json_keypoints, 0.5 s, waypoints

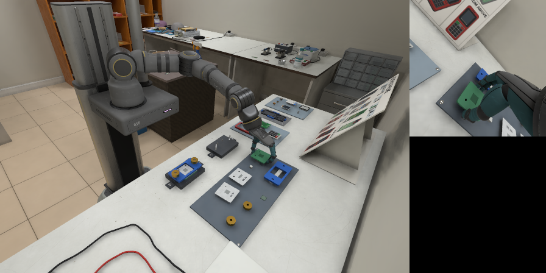R 615 179 824, 0 1 -100, 100 0 0, 52, tips 13 7 105, 18 72 106, 4 72 106. Base. Camera 830 -397 1315, -52 62 -59, 74 67 4
{"arm": {"points": [615.1, 178.8, 944.1, 578.9, 179.6, 824.1, 650.9, 179.4, 824.0], "thumb": [12.5, 7.2, 104.9], "index": [17.9, 71.5, 105.5], "middle": [3.6, 72.2, 105.5]}, "base": [0.0, 0.0, 0.000]}

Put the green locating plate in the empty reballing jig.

{"arm": {"points": [564.1, 168.4, 982.4, 535.3, 169.1, 862.5, 592.3, 168.9, 862.4], "thumb": [12.8, 16.1, 104.8], "index": [17.7, 65.3, 105.4], "middle": [3.6, 68.0, 104.5]}}
